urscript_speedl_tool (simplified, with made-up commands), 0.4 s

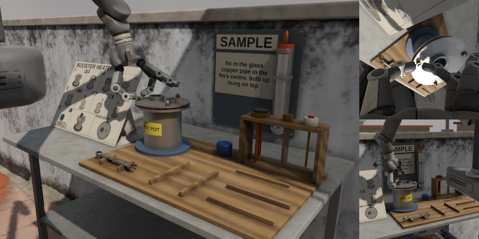R -132 202 1043, 26 97 -3, 94 -24 26, 12, tips 0 -19 158, 30 121 160, 0 16 160, -30 125 157. Base. Camera 385, 0 26 97, 100 0 0

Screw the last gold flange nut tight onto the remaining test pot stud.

speedl(in_tool([0.003, -0.002, 0.000, -0.02, 0.13, -1.84]), a=5)
rq_move(235)
set_thumb([0.000, 0.000, 0.000])
set_index([0.000, 0.003, -0.001])
set_middle([0.000, 0.000, 0.000])
set_ring([0.000, 0.002, -0.003])
set_base([0.000, 0.000, 0.000])
